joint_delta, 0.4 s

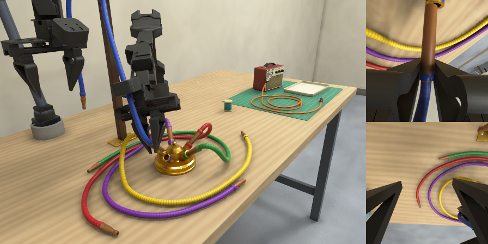R joints 52 23 57 1 103 52, 338 -109 234, -4 -2 -100, 0 100 -2, 66. L joints 48 39 62 -5 45 -18, 497 -3 95, 42 -38 -83, 87 42 25, 10. Camera 880 -372 378, -57 72 -39, 79 61 -4

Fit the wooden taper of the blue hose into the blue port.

L498533456503511500496
